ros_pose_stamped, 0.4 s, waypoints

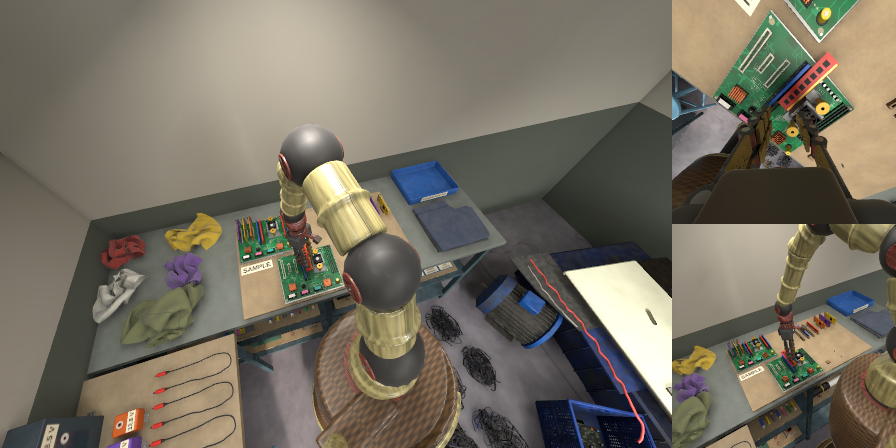R 496 -71 120, -15 1 -99, 42 -90 -7, 41. Base. Camera 37 145 1045, 46 -37 -81, -63 -78 0
pose: {position: {x: 0.4958, y: -0.0710, z: 0.1200}, orientation: {x: -0.973, y: -0.219, z: 0.070, w: 0.019}}
gripper: {position: 0.0407}
base: {forward: 0.0000, left: 0.0000, turn_left: 0.000}

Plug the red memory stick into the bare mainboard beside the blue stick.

pose: {position: {x: 0.5206, y: -0.0790, z: 0.1177}, orientation: {x: -0.872, y: -0.486, z: 0.062, w: 0.016}}
gripper: {position: 0.0426}
